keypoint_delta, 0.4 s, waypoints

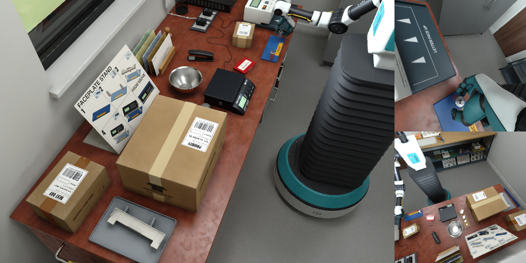R 478 1235 1690, -33 94 -7, 93 34 16, 38, tips 15 21 124, 24 74 125, 6 73 125, -10 40 64, -22 39 57. Base. Camera 1284, -1 79 62, 100 1 0

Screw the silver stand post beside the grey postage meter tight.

R476500532574500406511497477t500500500i500499500m500501499r500500502l501500502 B500500500
